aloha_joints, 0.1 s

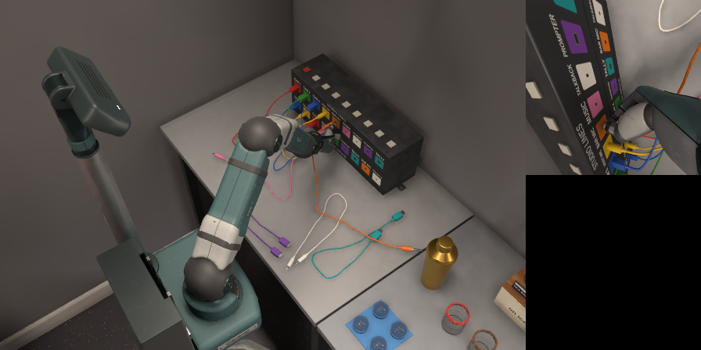R joints -30 49 96 -17 170, 687 350 136, 81 59 -3, 6 -13 -99, 0, tips 19 44 122, 17 53 124, 7 45 63. Torso joints 697. Base. Camera -115 -640 1497, 29 55 -78, 84 -53 -6
[-0.523, 0.858, 1.679, -0.297, 2.962, 0.00, 0.019, 0.044, 0.122, 0.017, 0.053, 0.124, 0.007, 0.045, 0.063, 0.697, 0.000, 0.000, 0.000]

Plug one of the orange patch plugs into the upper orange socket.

[-0.524, 0.874, 1.642, -0.288, 2.962, 0.00, 0.016, 0.049, 0.120, 0.018, 0.047, 0.121, 0.006, 0.044, 0.066, 0.697, 0.000, 0.000, 0.000]
